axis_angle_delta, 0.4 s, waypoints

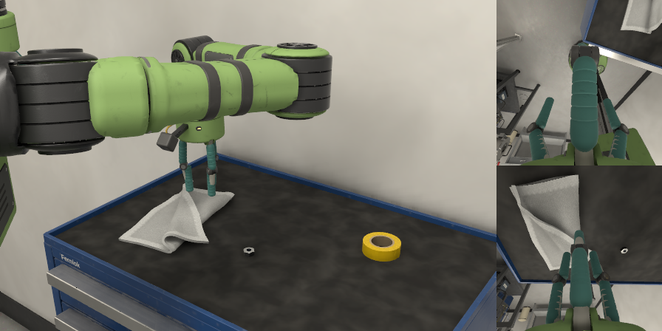R 442 -373 1035, -3 -2 -100, -11 -99 2, 40. L 409 -61 1207, 0 0 -100, 0 -100 0, 102. Camera -570 -331 1517, 91 -11 -41, -13 -99 -2

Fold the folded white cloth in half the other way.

right position: -4.6 -1.0 -1.7; rotation: 0.28 -0.11 0.95 14.8; gripper: 4.3
left position: 0.0 0.0 0.0; rotation: 0.30 -0.95 0.09 0.1
